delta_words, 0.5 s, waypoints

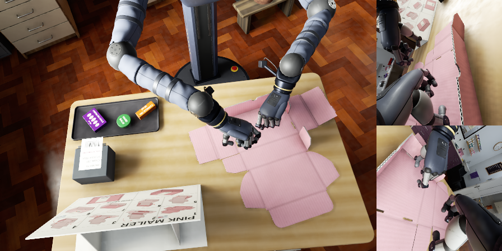R 84 868 351, 8 93 -37, 100 -9 -1, 29, tips 16 16 107, 16 77 108, 6 44 74, -10 40 66, -21 39 59. L 197 921 457, 18 97 -18, 71 0 70, 29, tips 16 -16 107, 16 -77 108, 6 -43 74, -10 -40 66, -21 -39 59. Camera 943, -9 89 44, 99 10 0

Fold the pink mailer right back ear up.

R left 35 down 8 near 38 tipnear 6 cw 3 tipright 2 open 1t499500500i500500500m500500500r500500500l500500500 L down 42 tipaway 0 open 1t500501500i500500500m500500500r500500500l500500500
